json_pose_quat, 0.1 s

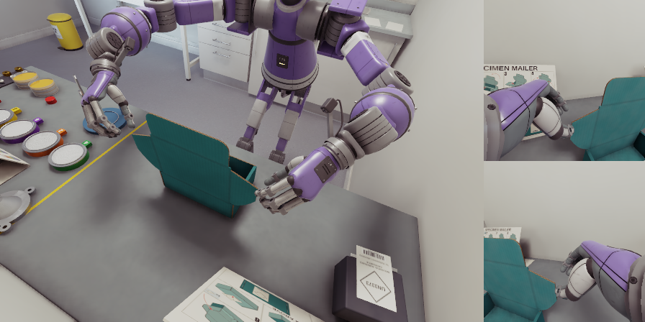R 740 -179 1007, 15 65 -75, 98 1 20, 29, tips 15 25 124, 21 69 125, 4 70 125, -12 70 122. L 735 199 1008, 16 -64 -75, -98 -1 -20, 30, tips 15 -24 125, 21 -69 125, 4 -69 125, -13 -70 121. Base. Camera 1008 248 1378, -63 -25 -74, -44 89 8
{"right": {"position": [0.740, -0.179, 1.007], "rotation": [0.177, -0.631, -0.689, -0.308], "gripper": 0.029, "thumb": [0.015, 0.025, 0.124], "index": [0.021, 0.069, 0.125], "middle": [0.004, 0.070, 0.125], "ring": [-0.012, 0.070, 0.122]}, "left": {"position": [0.735, 0.199, 1.008], "rotation": [0.174, 0.640, -0.682, 0.308], "gripper": 0.030, "thumb": [0.015, -0.024, 0.125], "index": [0.021, -0.069, 0.125], "middle": [0.004, -0.069, 0.125], "ring": [-0.013, -0.070, 0.121]}, "base": [0.000, 0.000, 0.000]}

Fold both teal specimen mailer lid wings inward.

{"right": {"position": [0.740, -0.162, 0.992], "rotation": [0.176, -0.634, -0.686, -0.309], "gripper": 0.022, "thumb": [0.015, 0.029, 0.123], "index": [0.021, 0.067, 0.125], "middle": [0.004, 0.068, 0.125], "ring": [-0.012, 0.067, 0.122]}, "left": {"position": [0.736, 0.183, 0.993], "gripper": 0.026, "thumb": [0.015, -0.027, 0.124], "index": [0.021, -0.068, 0.125], "middle": [0.004, -0.068, 0.125], "ring": [-0.013, -0.069, 0.122]}}
